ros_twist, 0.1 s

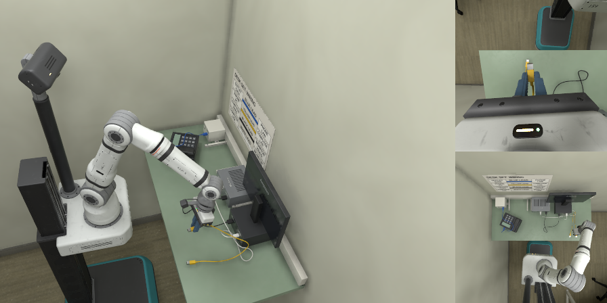R 408 -247 235, -26 -4 -97, -15 99 0, 13. Base. Camera 187 -1031 1458, 27 66 -70, 96 -28 10

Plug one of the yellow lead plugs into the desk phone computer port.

twist: {linear: {x: 0.017, y: 0.178, z: 0.093}, angular: {x: 0.02, y: 0.04, z: 0.74}}
gripper: {position: 0.006}
cmd_vel: {linear: {x: 0.000, y: 0.000}, angular: {z: 0.00}}
